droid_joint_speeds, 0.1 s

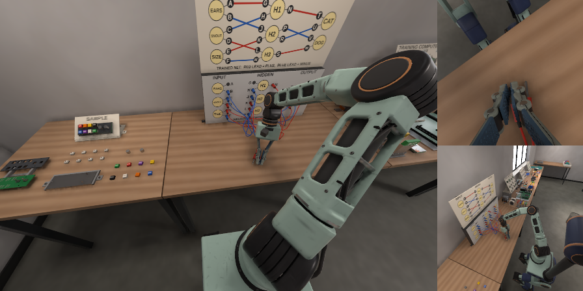R joints 56 45 50 102 -29 73 -153, 396 -128 25, -36 14 -92, 36 93 1, 6. Torso joints 237. Base. Head -7 47. Camera -1 125 592, 67 -9 -73, -13 -99 0

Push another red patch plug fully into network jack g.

[0.00, 0.00, 0.00, 0.00, 0.00, 0.00, 0.00, 1.00, 0.000, 0.000, 0.000, 0.00, 0.00, 0.00]
